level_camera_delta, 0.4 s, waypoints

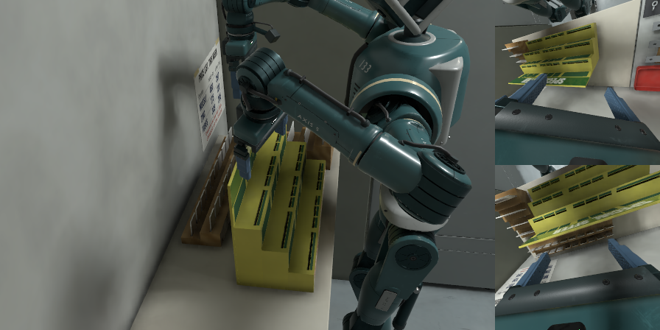R -37 529 1154, 0 100 0, -27 0 -96, 110. L 2 506 799, -1 92 39, -58 31 -75, 110. Base. Camera 922, -3 56 83, 100 6 0

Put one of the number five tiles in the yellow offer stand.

R500500500 L484529533515545512500 B500500500
